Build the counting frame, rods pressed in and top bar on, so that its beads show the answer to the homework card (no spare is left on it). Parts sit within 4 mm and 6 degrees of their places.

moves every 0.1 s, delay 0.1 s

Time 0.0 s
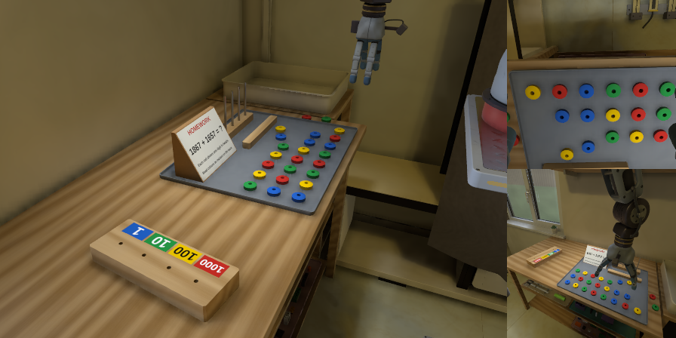C529 R579579534500600500460500409126t518426647i518574647m482574647r482426647e597439482

hold
B505500497
B516500489
B532500478
B546501469
B555502464
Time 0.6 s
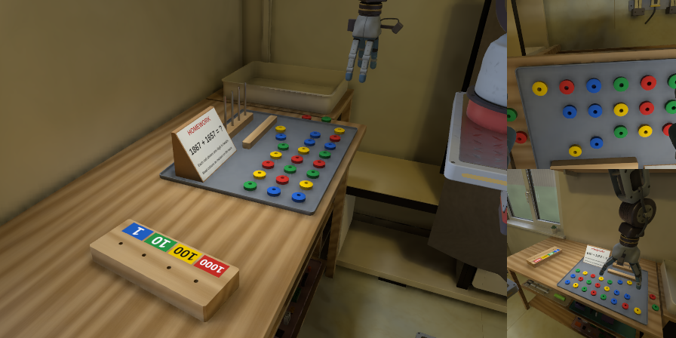C529 R577579541500600501456500410126t518426647i518574647m482574647r482426647e594439486

B557503463
B552504465
B543505470
B530504479
B514502490
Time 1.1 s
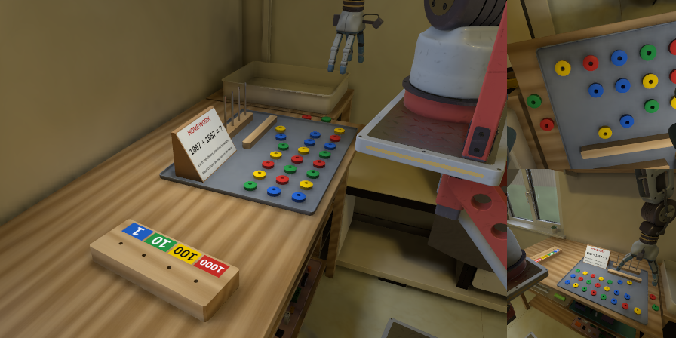C529 R571579560500600500445500417126t518426647i518574647m482574647r482426647e580439504

hold
hold
hold
hold
hold
R495501503t500503500i500498500m500498500r500502500
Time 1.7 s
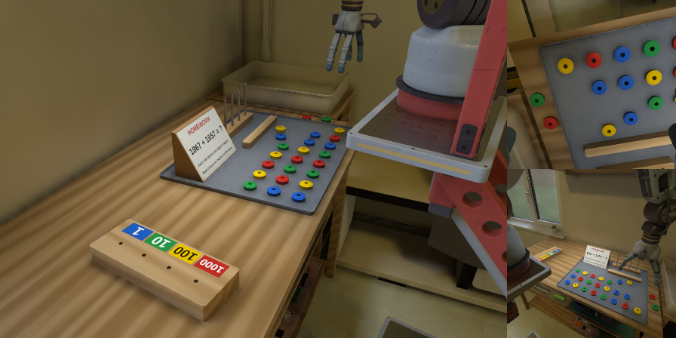C529 R571579561500600500444500417126t518426647i518574647m482574647r482426647e579439506

R490502505t500506500i500494500m500494500r500506500
R487503507t500509500i500491500m500491500r500509500
R487502507t500510500i500490500m500490500r500510500
R485503509500502500500t500509500i500490500m500490500r500510500
R483504510500503501500t500507500i500489500m500489500r500511500
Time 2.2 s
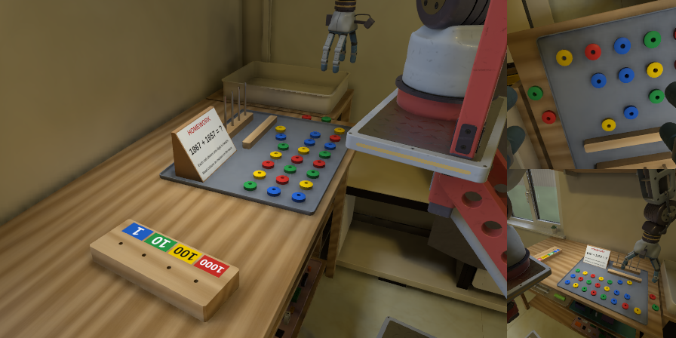C529 R566580564500600500444500417113t518436647i518564647m482564647r482436647e576441508

R481504511501504501500t500505500i500489500m500489500r500511500
R480503511501504501500t500505500i500489500m500489500r500511500
R479504511501505501500t500506500i500489500m500489500r500511500
R479505511501506501500t500507500i500489500m500489500r500511500
R479504511501506501500t500508500i500489500m500489500r500511500
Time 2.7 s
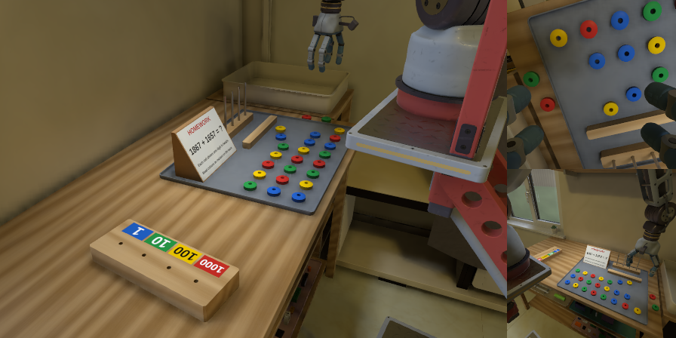C529 R556582569499600501438500421086t518446647i518548647m482548647r482452647e570445511

R480504512501506501500t500509500i500489500m500489500r500511500
R479505512501507501500t500509500i500488500m500488500r500512500
R479505511501507501500t500509500i500488500m500488500r500512500
R479505511501507501500t500509500i500488500m500488500r500512500
R479503511501508501500t500509500i500488500m500488500r500512500
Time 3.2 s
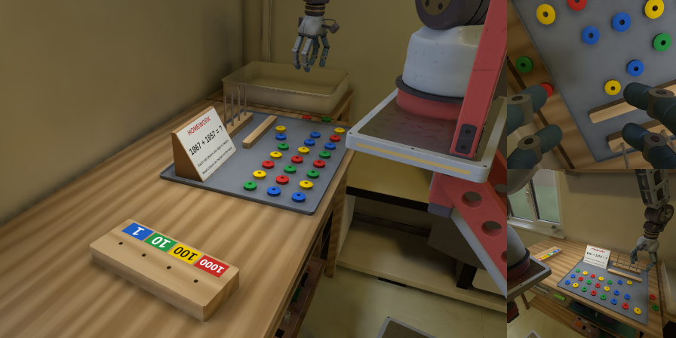C529 R544584575497600503429500430056t518459647i518531647m482531647r482469647e564450514

R480504511501508501500t500510500i500493500m500493500r500508500
R480504511501508501500t500511499i500494499m500494499r500506499
R480505512501508501500t500511499i500495499m500495499r500504499
R480505512502508501500t500511500
R480504511502508501500t500503499i500493498m500493498r500507498
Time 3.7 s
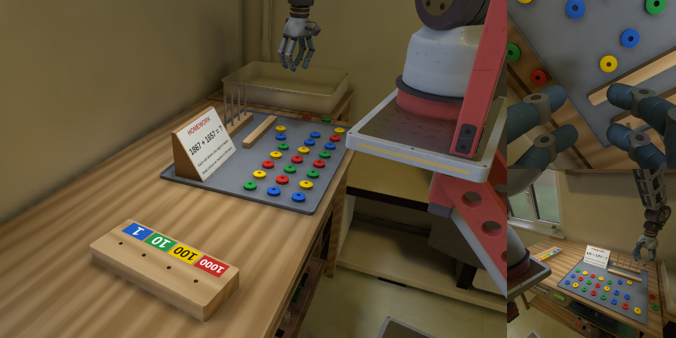C529 R534586581497600505419500441028t518475646i518519647m482519647r482481646e558456516

R480504510501508501500t500513495i500478491m500478491r500522491
R480504511501508501500t500502501i500501501m500501501r500500501
R479504511502507501500t500504499i500497499m500497499r500503499
R479504512502507501500t500497503i500512505m500510504r500490504
R480504512501508501500i500507502
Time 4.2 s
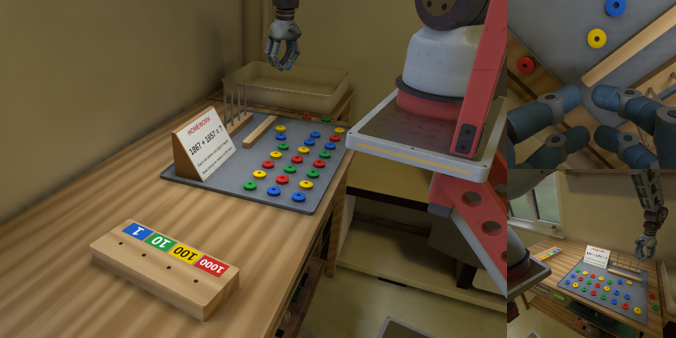C529 R523588587496600508412500453010t518485646i518510644m482511645r482489645e553462518

R479505511501508501500
R479504511502507500500t500499500
R479504511502507500500
R479504511501507501500
R479504511501506501500
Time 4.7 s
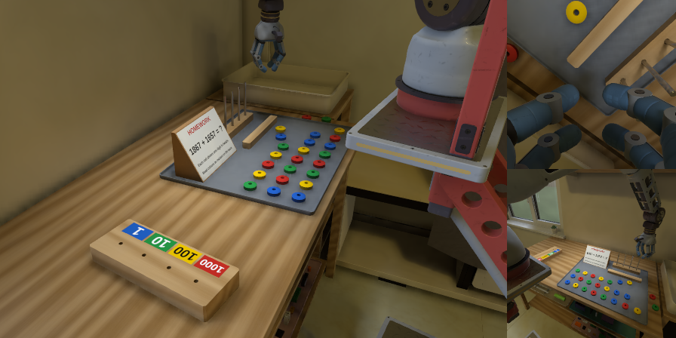C529 R512591593497599511406501466018t518483647i518517646m482516647r482483647e546470519

R480504512501506500500
R480504511501506500500
R480505511501505501500
R481504511502504501500
R483503510501503500500
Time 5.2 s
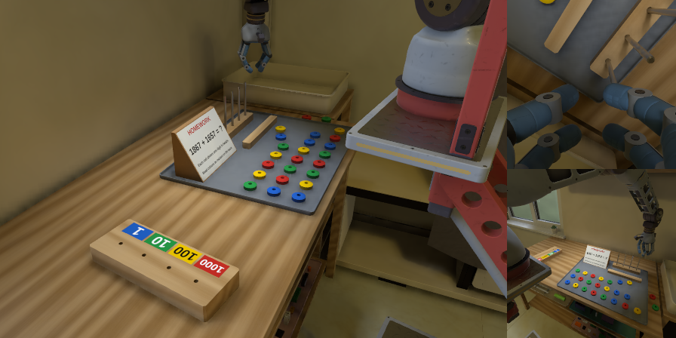C529 R501593599497599512403500476018t518483646i518517646m482516647r482483647e541480521

R486502507501502500500
R489502506
R490502505500501500500
R492503505500501500500
R495501503
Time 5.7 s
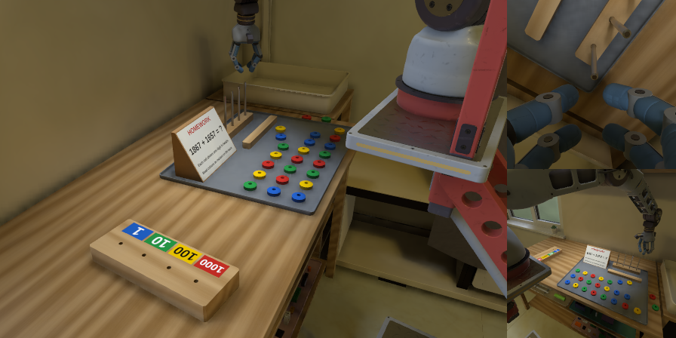C529 R494594603497599513402500480018t518483646i518517646m482516647r482483647e537488522

hold
hold
hold
R501507501
R502514501
R502522500
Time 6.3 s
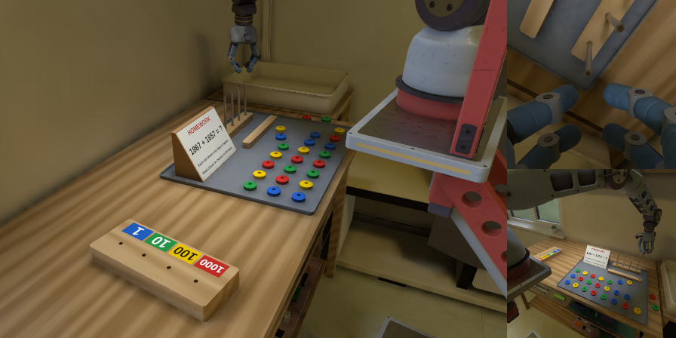C529 R492595604497599514402500480018t518483646i518517646m482516647r482483647e537491522

R501527500
R500539500
R500548500
R500553500
R500550501
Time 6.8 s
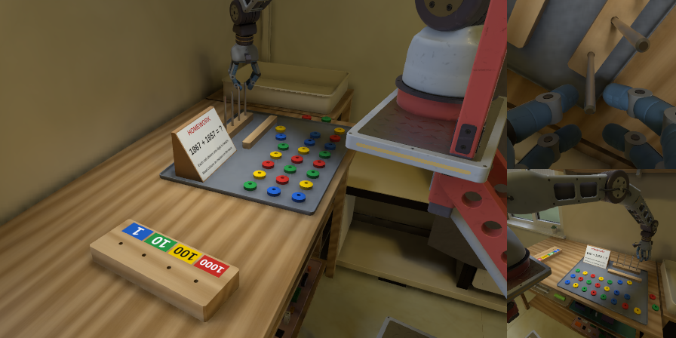C529 R493613604498599513402500480018t518483646i518517646m482516647r482483647e536504524

R500535500
R500519500
R500507500
hold
hold
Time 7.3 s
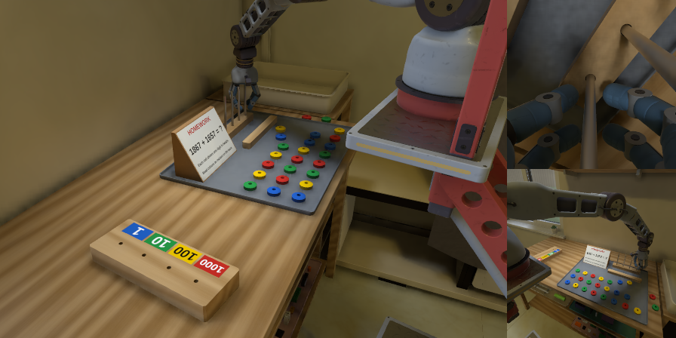C529 R493629604497599514402500480018t518483646i518517646m482516647r482483647e535519525

hold
Rt500501500i500499500m500498500r500502500
Rt500505500i500495500m500495500r500505500
Rm500495500
Rt500505500i500495500m500495500r500505500
Rt500505500i500495500m500495500r500505500
Rt500505500i500495500m500495500r500505500
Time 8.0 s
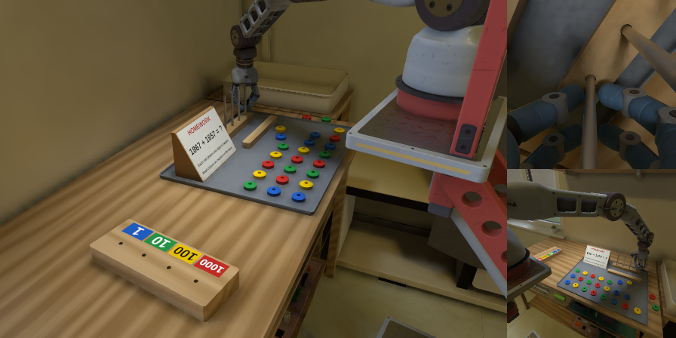C529 R493629604497599514402500480009t518488646i518513647m482512647r482488647e535519525

Rt500499500i500495500m500495500r500505500
Rt500501500i500499500m500497500
Rt500505497i500494497m500495497r500505497
Rt500510496i500490495m500491495r500509495
Rt500511495i500486493m500488493r500512493
hold
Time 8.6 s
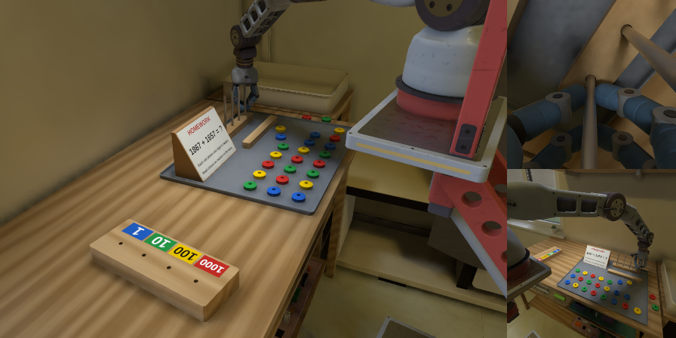C529 R493629604497599514402500480003t518490646i518509646m482506645r482494645e535519525

Ri500487494m500489495r500511495
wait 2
R500486500
R500470500
R500454497
R502449491
R505449480
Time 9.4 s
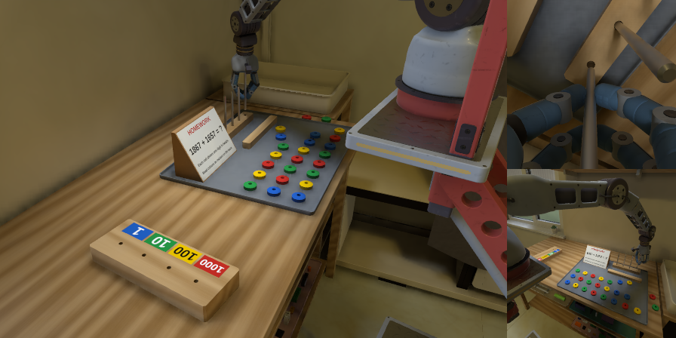C529 R493615603497599514402500480003t518490646i518509646m482506645r482494645e535507525

R508456469
R509467458
R510477450
R510486445
R509491444499499500500
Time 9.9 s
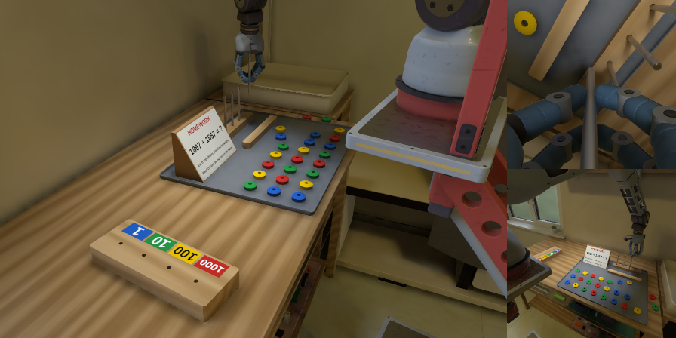C529 R497597583497599515402500480003t518490646i518509646m482506645r482494645e537474516

R507496443
R506498443
R503500443
R501502444499499500500
R499503443
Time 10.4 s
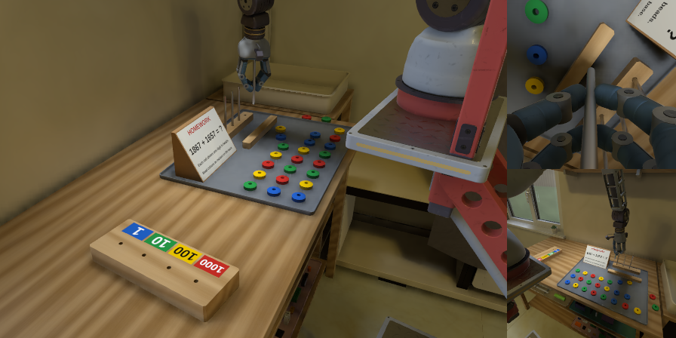C529 R500595553497599514402500479003t518490646i518509646m482506645r482494645e535456503

R498504443
R495505443500499499500
R493506444
R490505444499499500500
R489506445499499500500
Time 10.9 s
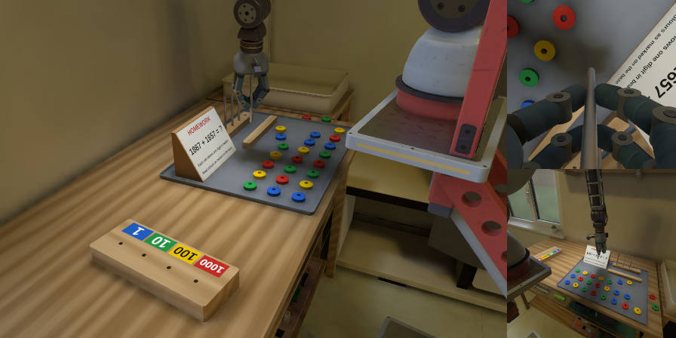C529 R498597523497599514403500477003t518490646i518509646m482506645r482494645e528449490

R487507445
R485508446500499500500
R483508446
R480509447499499500500
R478509448
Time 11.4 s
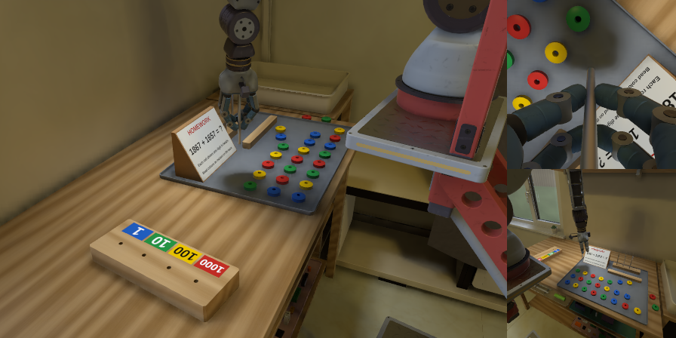C529 R489601494497599514403500475003t518490646i518509646m482506645r482494645e517448474

R476509450
R474508451500499501500
R472508452
R470509452500499500500
R468509454
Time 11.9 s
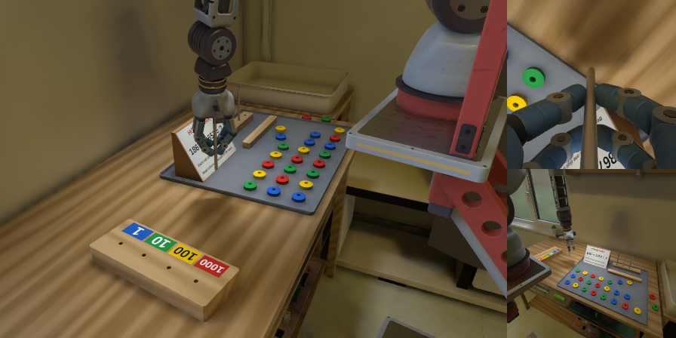C529 R476606467496599514403500474003t518490646i518509646m482506645r482494645e506452454

R467508455499499500500
R465508457
R463508458
R461508459500499500500
R460508460
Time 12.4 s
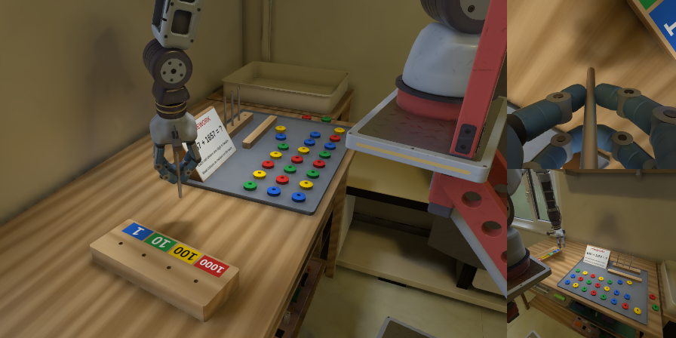C529 R459610446496599514404500473003t518490646i518509646m482506645r482494645e498460436

R459508461
R459508463
R460507466
R467506473500499501500
R477504481
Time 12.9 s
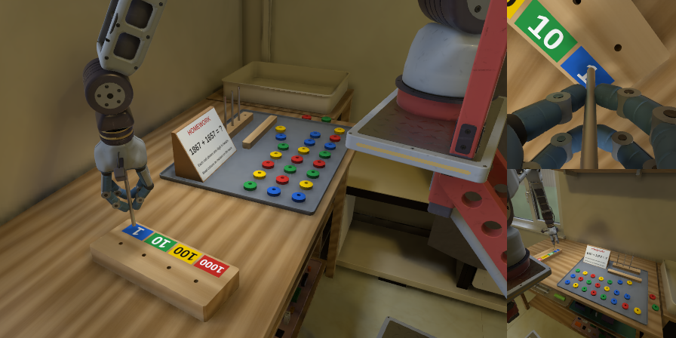C529 R436614424497599514404501472003t518490646i518509646m482506645r482494645e492473423

R488502490
hold
hold
hold
R500504499496500499500
R499508498493500498500
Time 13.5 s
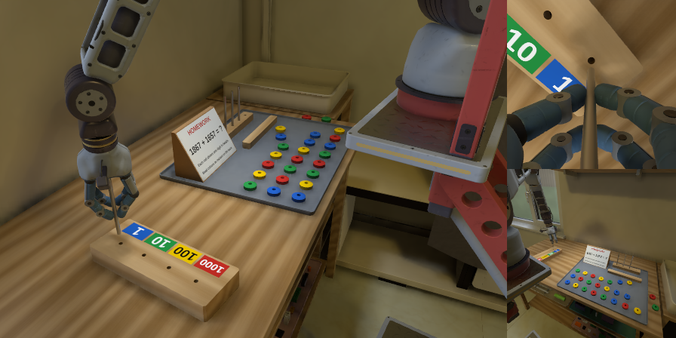C529 R431615420496599514404500472003t518490646i518509646m482506645r482494645e490477419

R499507499494500499500
hold
hold
hold
R500499500504500500500
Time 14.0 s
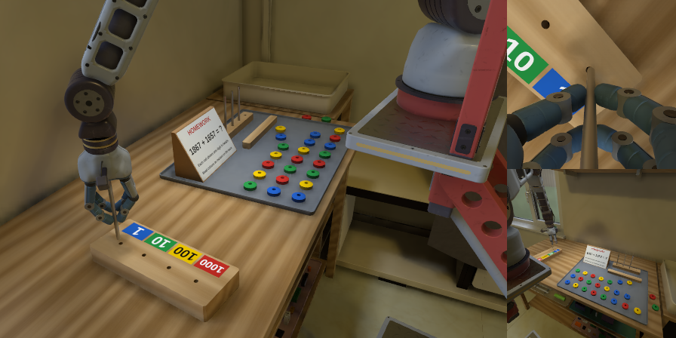C529 R431617420497600507404499472003t518490646i518509646m482506645r482494645e489479422

R500499500508500501500
hold
R500500500502500500500
hold
hold
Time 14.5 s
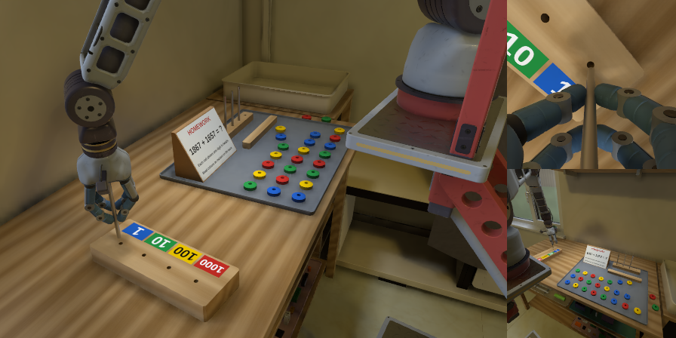C529 R431617420497599514404501472003t518490646i518509646m482506645r482494645e490479419

hold
hold
hold
R501500499
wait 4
R500502501499500500500
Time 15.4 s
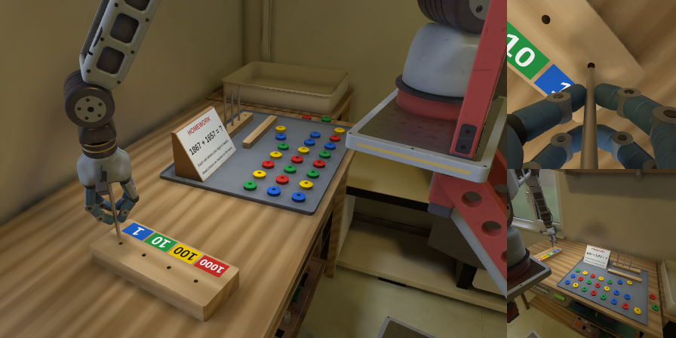C529 R431617420497599514404501472003t518490646i518509646m482506645r482494645e490479419

R500504501
R500505501
R500505500
R500506500
R500506500
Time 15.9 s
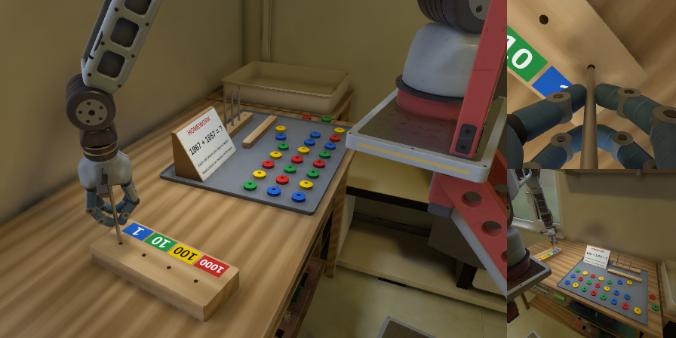C529 R431619420497599513404501472003t518490646i518509646m482506645r482494645e489481419

R500506500
R500505500
R500505500
R500505500
R500506500
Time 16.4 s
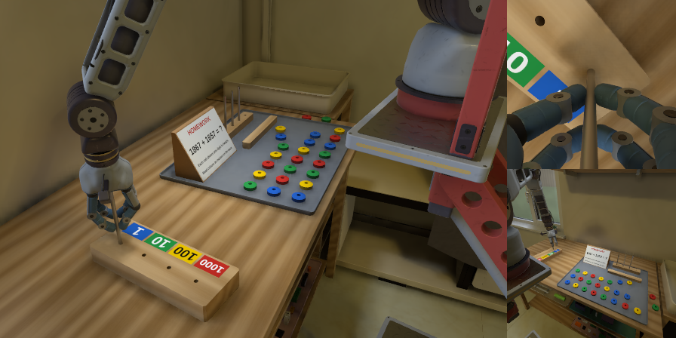C529 R431622420497599513404501472003t518490646i518509646m482506645r482494645e488483419

R500506500
R500506500
R500506500
R500505500
R500505500
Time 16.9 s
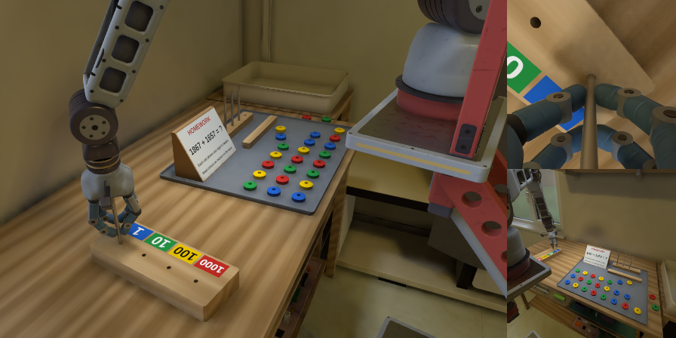C529 R431626420497599513404501472003t518490646i518509646m482506645r482494645e487486419

R500505500
R500506500
R500506500
R500506500
R500508500
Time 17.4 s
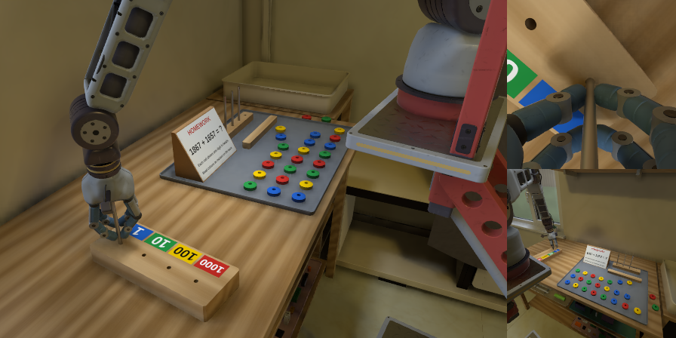C529 R431628420497599513404500471003t518490646i518509646m482506645r482494645e487488419

R501510500
R501510500
hold
R500500500500500500500
hold
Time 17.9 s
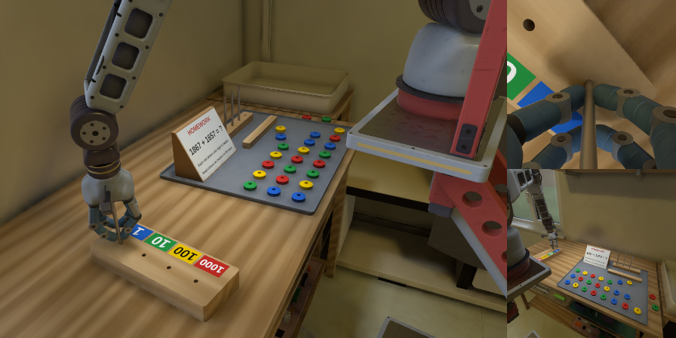C529 R431628420497599512404500471003t518490646i518508646m482506645r482494645e487489419

hold
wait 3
R499499500
R499497500
hold
hold
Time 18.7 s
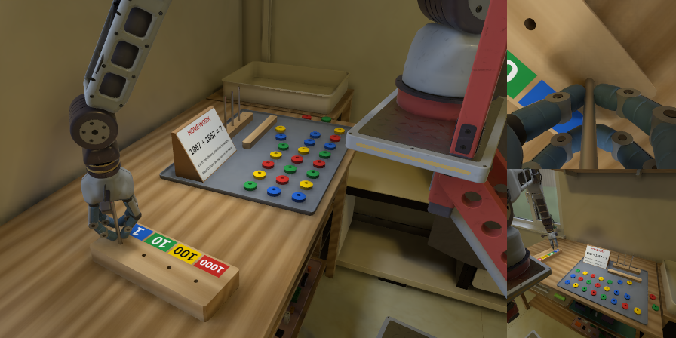C529 R431628420497599512404501471003t518490647i518509646m482506645r482494645e487488419

hold
Rt500505498i500493497m500494498r500505498
R500495500t500501500i500501500m500499500r500501500
R500483500t500499500m500501500r500499500
R500469500i500501500
R500456500t500499499i500501499m500501499r500499499
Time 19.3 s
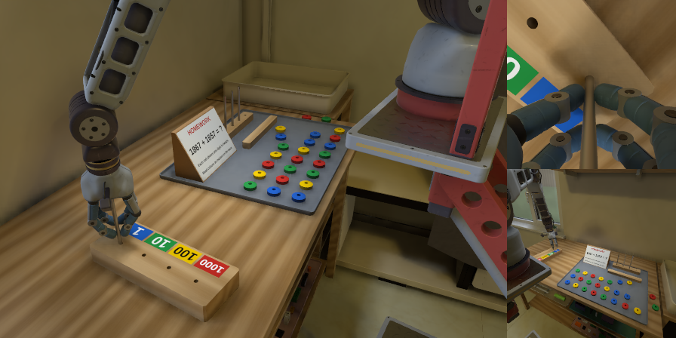C529 R431625420497599513404500471006t518488647i518510646m482507646r482493646e488485419

R501449502i500501500
R503450510t500496499i500505500m500505500r500495500
R507458521t500495500i500506501m500508501r500492501
R512472536t500496500m500508501r500492501
R516483547t500499500
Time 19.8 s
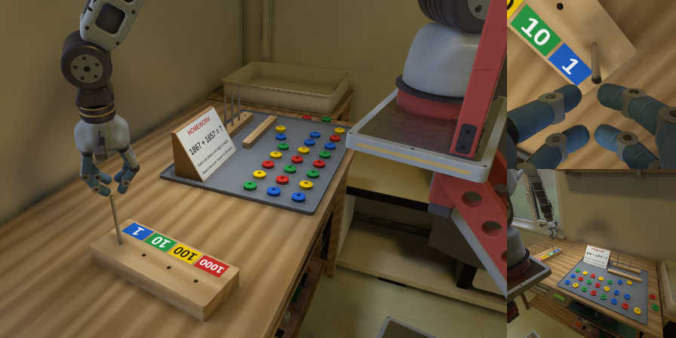C529 R432601424496599512404500471014t518484646i518514646m482511646r482489646e495466423

R517492553
R518495554i500501500
R518499555m500501500
R518500555499500499500
R518501554
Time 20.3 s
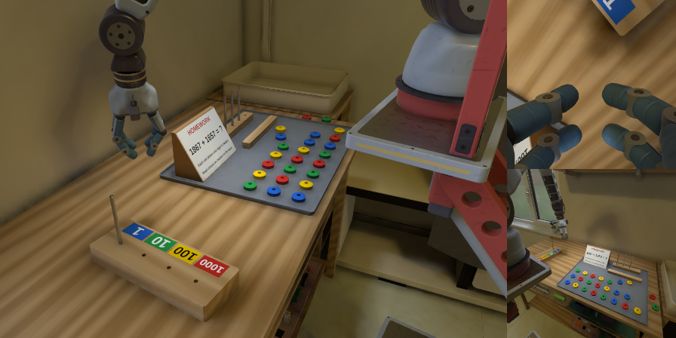C529 R441595451496599512404500471018t518483646i518517647m482516646r482484646e500457439

R518501554
R518502554500500500500
R517502555
R518501554499500500500
R518501554
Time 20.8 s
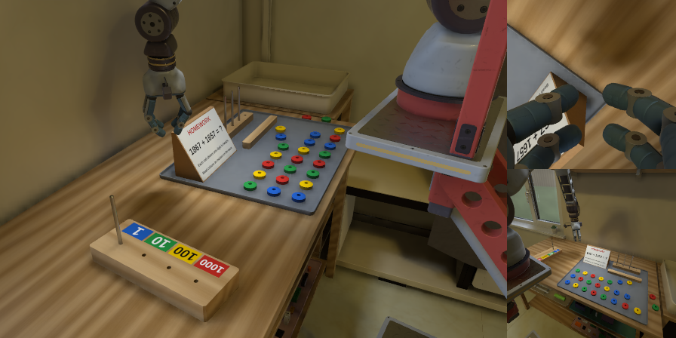C529 R451596481497599511404500471018t518483646i518517647m482517646r482484646e504456458

R518501554
R517502554
R517501554500500500500
R518501554499500500500
R518500554
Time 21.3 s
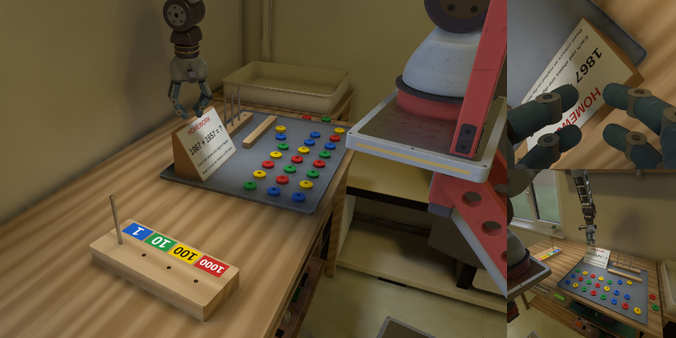C529 R460597509497600509404500471018t518483646i518517647m482517646r482484646e510458476

R518500555
R517500555500500499500
R517500554
R517500554500500500500
R518500554
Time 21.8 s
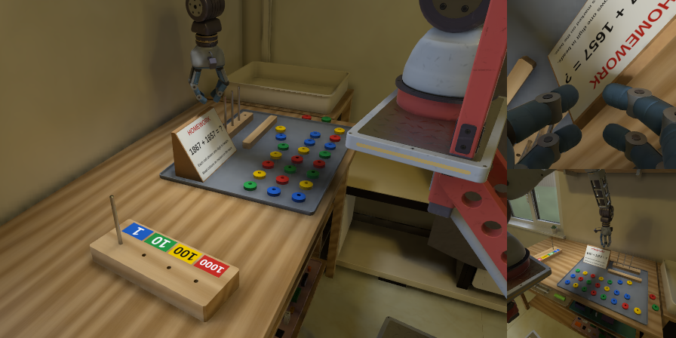C529 R469597538498600508404500471018t518483646i518517647m482517646r482484646e518463493

R518499555499500500500
R517499554
R517499555
R518499554
R518499554500501500500
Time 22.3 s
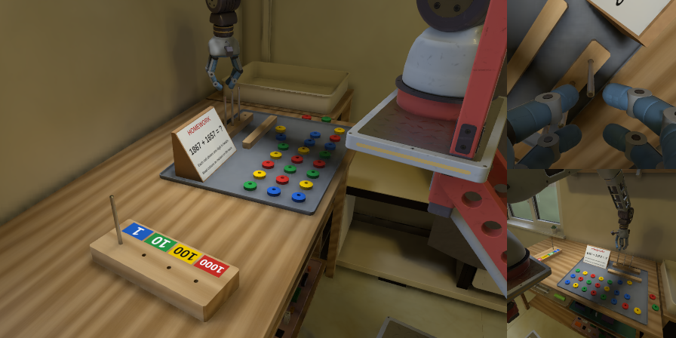C529 R479596567497600506404499471018t518483646i518517647m482517646r482484646e526472508

R516500551
R513500541
R510500529
R505500515
hold
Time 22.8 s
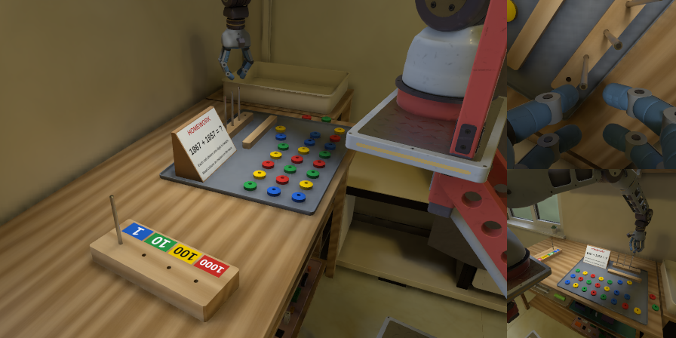C529 R487596591497600506404499472018t518483646i518517647m482517646r482484646e533486518

hold
R500500500
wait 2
R499500500
R499500501
hold
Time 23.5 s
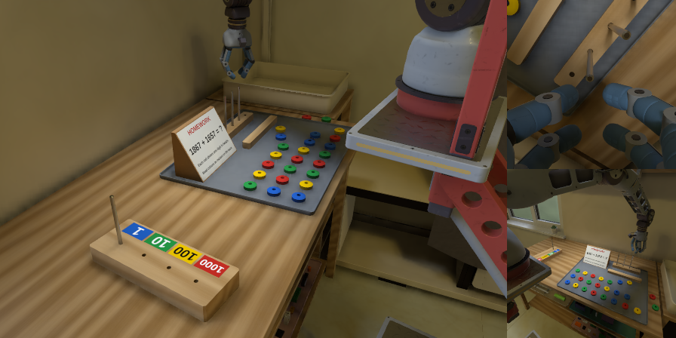C529 R487596592497600507404499472018t518483646i518517647m482517646r482484646e533487519

R500500500
hold
hold
R500511500
R500525500
R500541500
